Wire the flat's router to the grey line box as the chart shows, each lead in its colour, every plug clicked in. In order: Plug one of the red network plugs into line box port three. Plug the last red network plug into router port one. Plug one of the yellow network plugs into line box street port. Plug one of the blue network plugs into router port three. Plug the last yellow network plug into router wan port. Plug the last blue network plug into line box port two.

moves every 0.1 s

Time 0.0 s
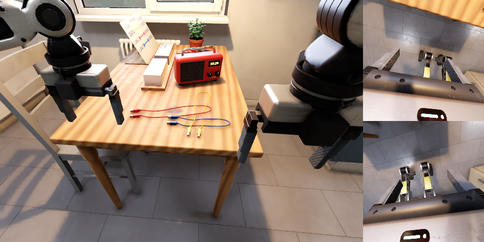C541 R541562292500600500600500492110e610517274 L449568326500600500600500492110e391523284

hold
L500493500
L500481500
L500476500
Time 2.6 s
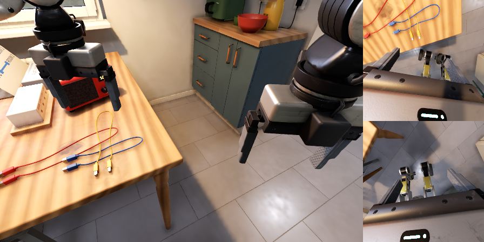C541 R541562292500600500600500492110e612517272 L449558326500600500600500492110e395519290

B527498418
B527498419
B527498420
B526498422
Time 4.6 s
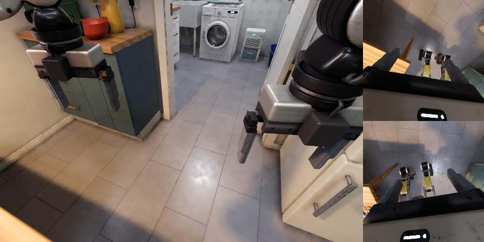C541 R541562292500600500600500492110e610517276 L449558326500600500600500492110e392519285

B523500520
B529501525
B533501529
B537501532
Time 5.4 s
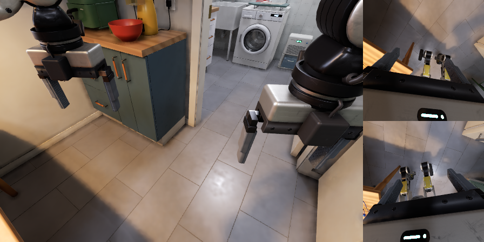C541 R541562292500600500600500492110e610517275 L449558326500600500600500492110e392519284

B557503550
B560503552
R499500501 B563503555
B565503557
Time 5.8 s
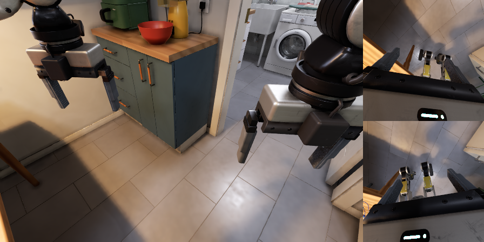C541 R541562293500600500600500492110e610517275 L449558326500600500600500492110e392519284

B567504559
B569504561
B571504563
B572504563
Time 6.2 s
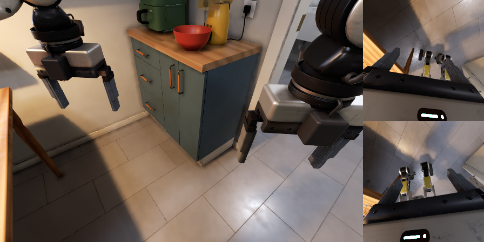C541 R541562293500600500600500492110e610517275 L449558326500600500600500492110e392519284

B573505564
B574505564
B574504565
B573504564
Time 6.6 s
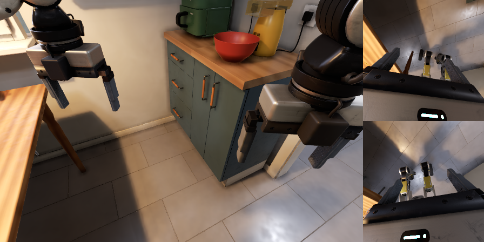C541 R541562293500600500600500492110e610517274 L449558326500600500600500492110e392519284

B573504564
R499500500 B572504563
L499500500 B570504562
B569504560
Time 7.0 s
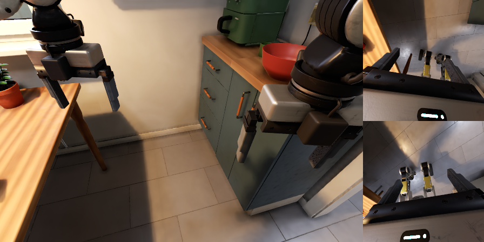C541 R541562293500600500600500492110e610517274 L449558325500600500600500492110e392519284

B567504559
B564503557
B562503554
L500500499 B559503551
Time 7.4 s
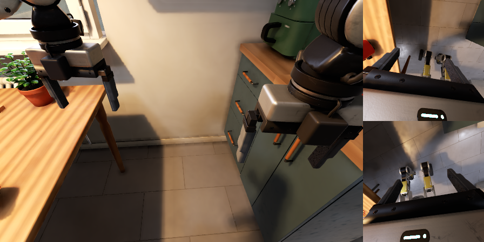C541 R541562293500600500600500492110e609517280 L449558325500600500600500492110e391519285

B556503549
B552502546
B548502542
B544501539
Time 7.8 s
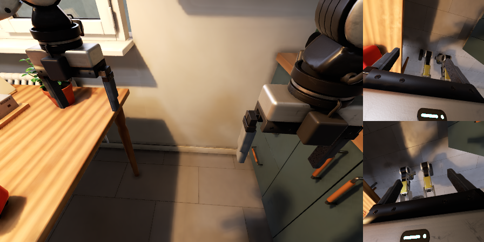C541 R541562293500600500600500492110e610517274 L449558325500600500600500492110e392519284

L500500500 B540501535
B536501531
B531501527
B526501523
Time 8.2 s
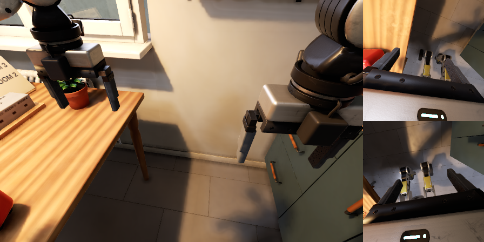C541 R541562293500600500600500492110e610517274 L449558325500600500600500492110e392519284

R501500499 B521500519
B516500515
L501499500 B511500510
B506500505
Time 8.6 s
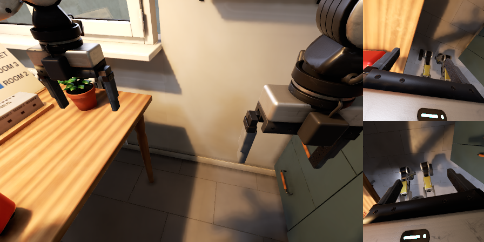C541 R541562292500600500600500492110e610517274 L449558326500600500600500492110e392519284

hold
hold
hold
hold
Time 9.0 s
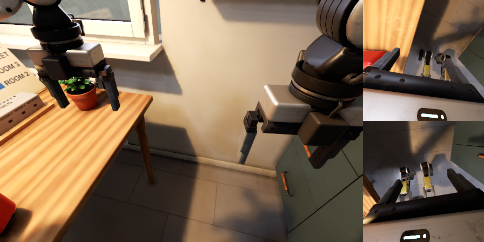C541 R541562293500600500600500492110e610517274 L449558326500600500600500492110e392519284

hold
B501500503
B503500510
B507500518
B510500525
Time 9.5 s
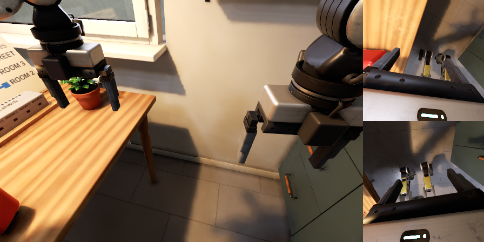C541 R541562293500600500600500492110e610517275 L449558326500600500600500492110e392519285

B512500532
L499500500 B514501539
R499500500 B517501546
B519501552
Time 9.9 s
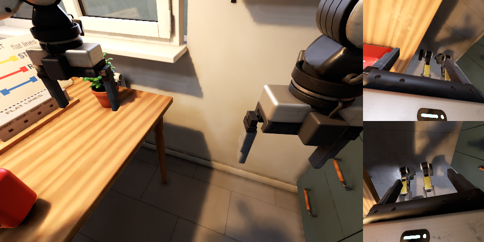C541 R541562293500600500600500492110e609517278 L449558326500600500600500492110e391519283

B521501558
L500500499 B522501563
B524501568
L499500500 B526502572
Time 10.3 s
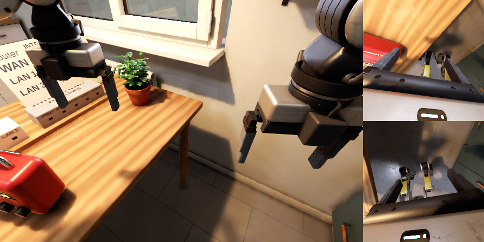C541 R541562293500600500600500492110e610517275 L449558325500600500600500492110e392519284

B528502575
R499500501 B528502578
B529502580
B529503582
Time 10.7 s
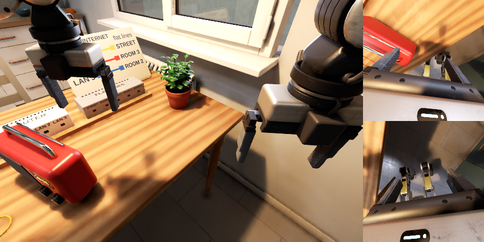C541 R541562293500600500600500492110e610517275 L448558325500600500600500492110e392519284

B530503583
B530502582
B530502581
B529502580
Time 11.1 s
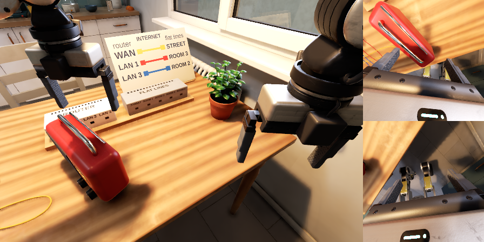C541 R541562293500600500600500492110e610517275 L448558325500600500600500492110e392519284

B528502579
B527502576
B526502572
B524501568
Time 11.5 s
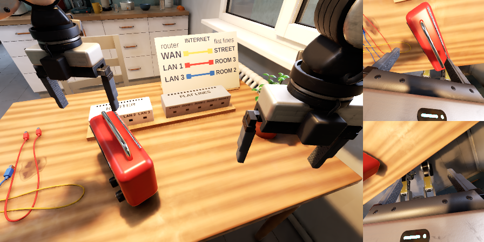C541 R541562293500600500600500492110e608517279 L448558325500600500600500492110e390519282

B523501563
B521501558
B519501552
B517501546
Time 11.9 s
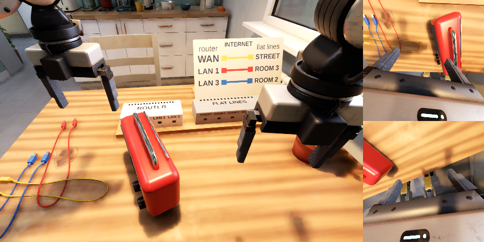C541 R541562293500600500600500492110e610517275 L448558325500600500600500492110e392519284

R501500499 L501500500 B514501540
B512500533
B509500526
B507500518
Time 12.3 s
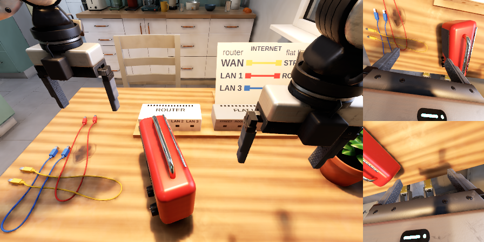C541 R541562293500600500600500492110e610517276 L449558326500600500600500492110e391519284

B504500511
L501500500
hold
hold
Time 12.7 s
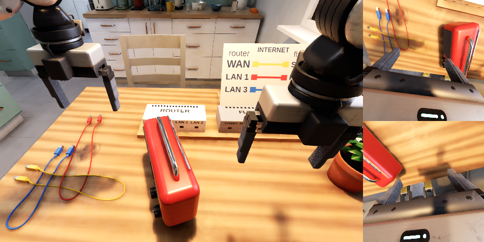C541 R541562293500600500600500492110e610517275 L449558326500600500600500492110e392519284

hold
R485500507500497500460
R470500515500493500460
R459501520500491500460
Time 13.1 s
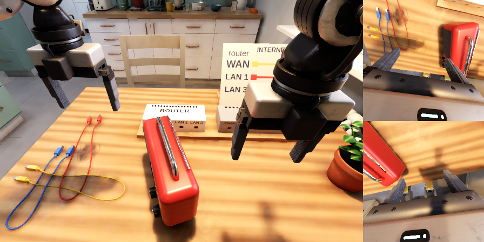C541 R534562296500600500600500497077e604517280 L449558326500600500600500492110e392519284

R455501521500490500465
R454500522500490500500e456494526
R453500523500490500500
R453501523501489501500
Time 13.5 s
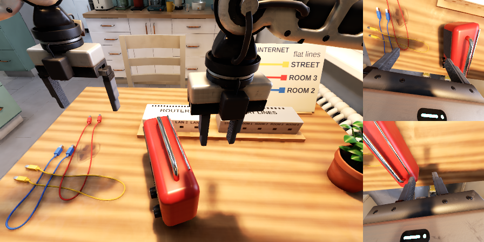C541 R514562305501600499599499512042e584515292 L449558326500600500600500492110e392519284

R454501523501489501500
R458500521500490501500
R462500518500492500500
R471500514501494500500
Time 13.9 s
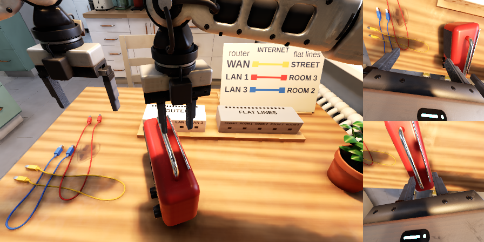C541 R496562314501600499597500526042e565516297 L449558326500600500600500492110e392519284

R480500510501495501500
R490500506
hold
hold
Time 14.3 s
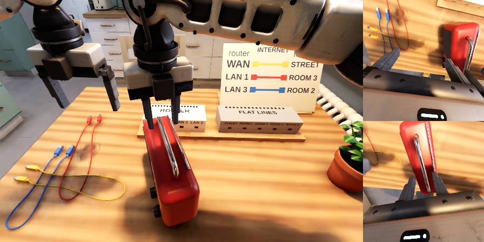C541 R490562317500600500595500531042e559516298 L449558326500600500600500492110e392519284

hold
R500509500500500500492 L491509512503498501460
R500519500 L482518524505497501460
R500524501 L476525533507496501460
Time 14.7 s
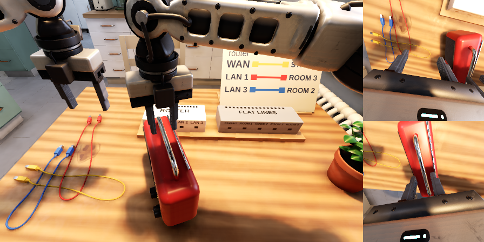C541 R490568317500600500595500530034e560518298 L444563333499600505600501495070e391521284

R500523500 L473527537509495501460
R500520500 L472528538509495502464
R500517500 L472529538509495502500
R501510500 L472529539510495501500
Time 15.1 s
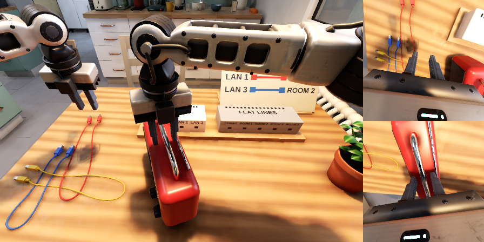C541 R490576317500600500595500531034e560523299 L432576349496598518600504503029e389527283

R501503500500500500466 L472528539510494501500e500509501
R500500500 L472528539510494501500e502508503
L473528539510495500500
L472528538509495500500
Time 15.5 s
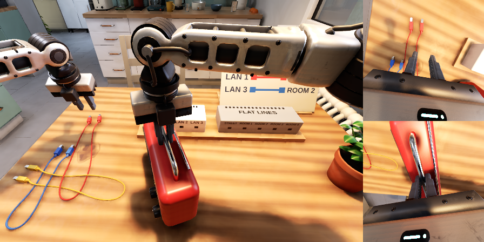C541 R491576317500600500595500531011e560523299 L419588366493595530599503512029e390531284

R499499500 L472527538510495501500
R499494499 L473527539510495501500
R499489498500499500500 L473527538510496500500
R500488495500495500500 L476524534509496499500
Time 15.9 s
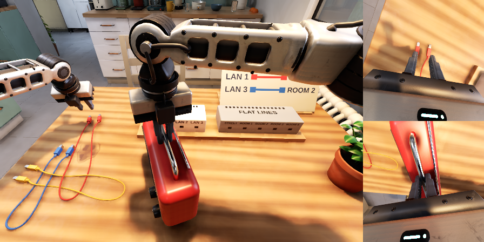C541 R490574316500600500595500532011e560522299 L407600382490590542598502519029e395538289

R500492492500491500500 L479520529508496500500
R500493490500489500500 L486514522506497500500
R500493489500488500500 L491509514504499500500
R500495488500488500500 L496504507503499500500
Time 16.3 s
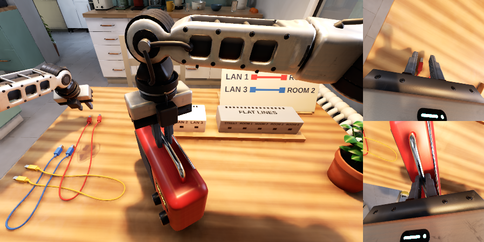C541 R490573312500600500588499548011e561521299 L401606390488587548597500523029e401543293

R500497488499489500500
R500497490499490500500
R500497492500492500500 L500500500
R500499495500496500500
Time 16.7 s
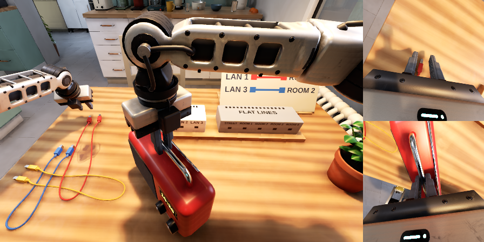C541 R490573308500600500580500560011e562522299 L401606391488587549597500524029e401544293

R499502497500498500500
R500505499e501501500
R500505499499499500500e501501500
Re501500500
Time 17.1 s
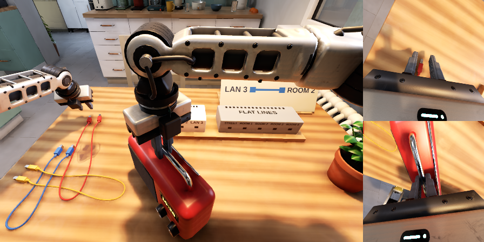C541 R490576308500600500579500561011e562523299 L401606391488587549597500523029e401544293

R500498499
R500498499500500500500
hold
R500497500
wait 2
L500499500
R500500500500500500530
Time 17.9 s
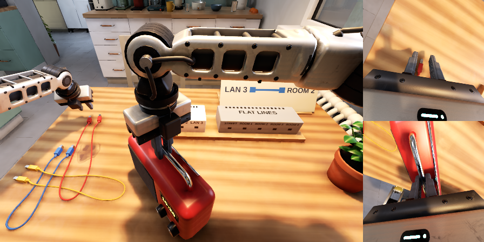C541 R490576308500600500579500561011e562523299 L401606391488586549597500523029e401544294

L500505500
L501514500
L501519500501501500500
R500500499 L500518500
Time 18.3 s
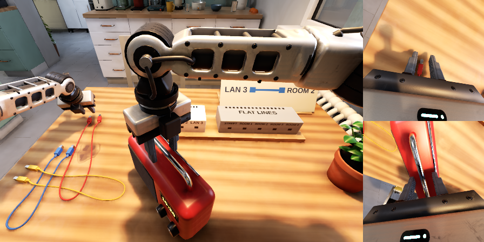C541 R490576308500600500579500561041e562523299 L401612391488586550597500523029e402546294

R500490499 L499516500501500500500
R500477500500500500492 L500514500
R501467500 L500509500
R500462500 L501503500501500500472
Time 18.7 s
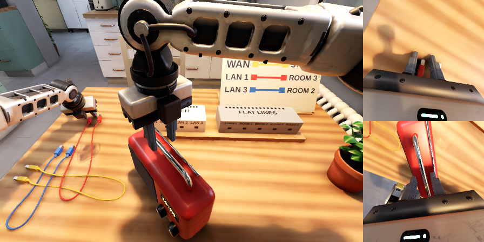C541 R490565308500600500579500561033e562519298 L401617391489586550597500523026e404549294

R496460506502502503500
R491460514505506507500 L499499499
R484478527509512514500 L501489500
R476501541512517521500 L504476499
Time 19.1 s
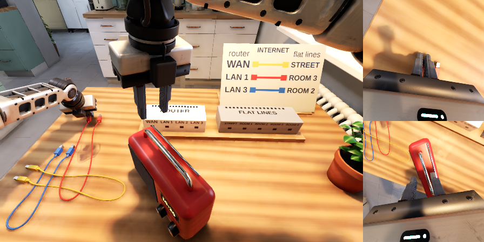C541 R485553316485598511586508551033e562513297 L401614391488585551597500523007e403549294

R472514548512519526500 L514467496500500499500
R471516548512519528500 L526466492501500497500
R471517547511518529500 L535466489502501496500e487481493
R472516547509516531500 L539466487502501496500
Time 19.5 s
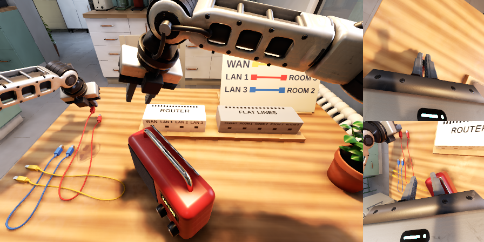C541 R472559337453581534587538530033e566523299 L413599387492584553597495522007e397541291

R473515548507515532500 L540465486501501494500
R474515546506514532500 L541465487502502493500
R476513540505511529500 L542465488504503489500
R480511533504508525500 L544465488506504483500
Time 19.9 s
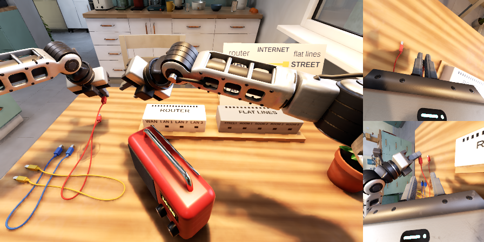C541 R461564356431552550567571519033e566541299 L432583381506582557596481518007e393536288

R486508524503506519500 L543465488507505478500
R491506515502503513500 L540467489508506475500e487499486
R495503508501501507500 L533473491507505477500
R498501503500501503500 L525480494505504482500
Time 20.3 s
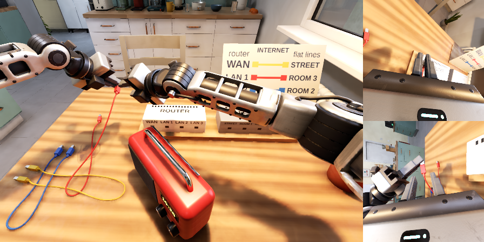C541 R458567362425539554555581518033e562550298 L448571377535568564585449508007e388536282

L514489497503503489500
L505495499
hold
hold
hold
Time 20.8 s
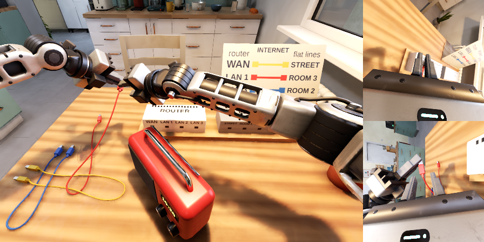C541 R458567362425539554555582517033e562550298 L450569376541565565582443505007e387537281

hold
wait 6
R491504506
R483507511499501500500
R481508512
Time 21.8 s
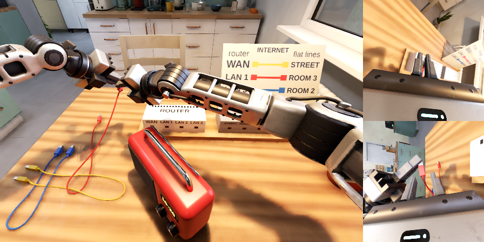C541 R454568364426539554555582516033e557550298 L450569376541565565582443505007e387537281

R486507510
R493504506
R498501502500500500466
hold
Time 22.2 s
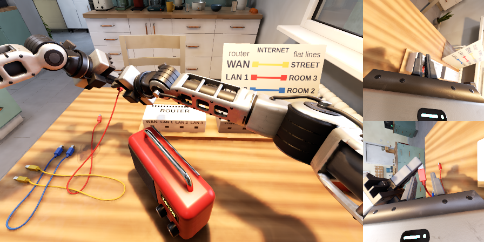C541 R450570367426540554555582516022e552550298 L450569376541565565582443505007e387537281

hold
hold
L500500500500500500515
hold
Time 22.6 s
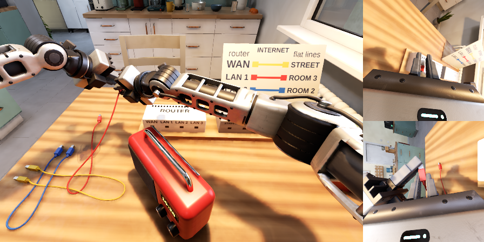C541 R450570367426540554555582516014e552550298 L450569376541565565582443505013e387537281

hold
hold
hold
L498497496
L496493493
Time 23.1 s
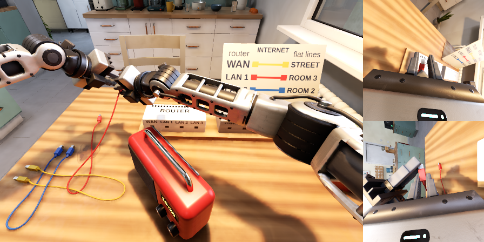C541 R450570367426540554555582516014e552550298 L449568375541565565582443505022e387537281

L493489490
L492488488
L493488488
R501497500 L494489490
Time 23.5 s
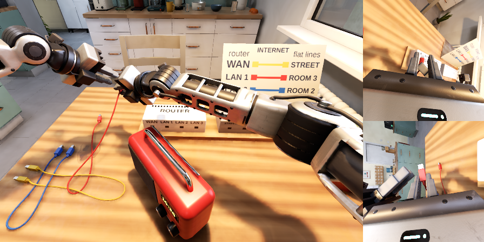C541 R450570367426540554555582516014e552550298 L446563370541564565582443505022e384535276

R503484500500500499500 L494491491
R508473499501501498500 L495492492
R524483496501502495500 L496493493
R541502494500503492500 L499496495500501501500
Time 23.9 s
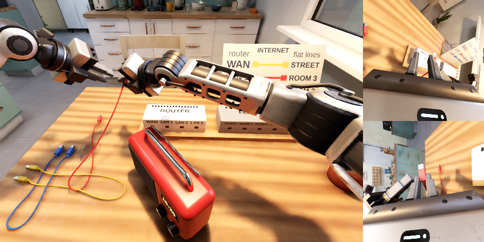C541 R458563366429543556560578516014e557545299 L444560367541565565582443505022e382534273

R550513494500503490500 L513502498500506507500
R551518493500503489500 L527508500500511513500
R551520493500503489500 L538513500500516518500
R551520493500503489500 L544516500500519520500e528492532
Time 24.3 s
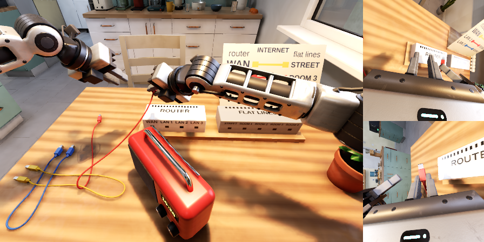C541 R480570363440553560572568513014e575545297 L457564367538573557592462488022e387534281

R551520492500503489500 L547516500500520520500
R551519492500503489500 L547515500500519518500
R550519493499502489500 L547516500500517514500
R550519493499502490500 L547515500500514512500
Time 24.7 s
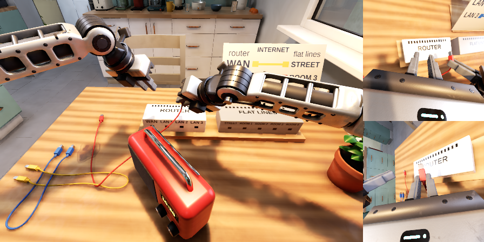C541 R502578360451562562583555510014e590544291 L478570367533582547591485463022e402531295

R550518492499502490500 L547515500499511509500
R551518492499503489500 L547514501499508506500e539498520
R550518493499503489500 L547515501500506504500
R550518493499502489500 L548514501500504503500
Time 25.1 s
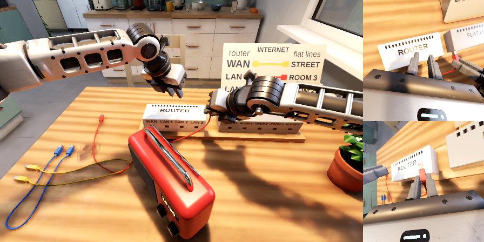C541 R524586357464569563591541506014e603543283 L499577368530585542587493452022e419531304

R551518492499502489500e523493480 L548514501500503502500
R551517492499502489500 L547514502500503502500
R550517492498502489500 L547514502500503502500
R550518492498502490500 L548514501500503502500
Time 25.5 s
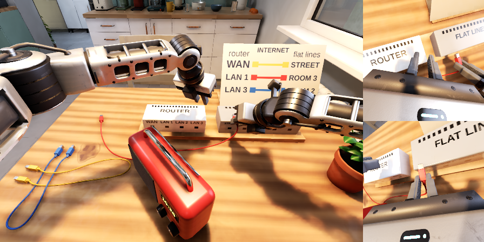C541 R547594353478575562597526503014e612541274 L520583369529587540585496448022e439534309

R550517492498502490500 L548514501500504502500
R551518492498502489500 L547513501500503502500e552504495
R550517492498502489500 L541515501500503501500
R549516492498502490500 L533517502501502501500
